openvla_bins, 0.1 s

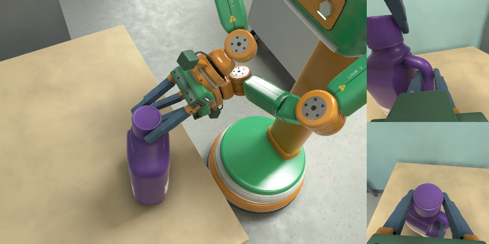R -74 2 654, -77 58 27, -43 -78 45, 57. L -82 -9 768, -93 37 0, -32 -82 47, 24. Camera 834, 6 -52 -85

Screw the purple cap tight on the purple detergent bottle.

128 129 127 129 112 102 251 128 128 128 128 128 128 0
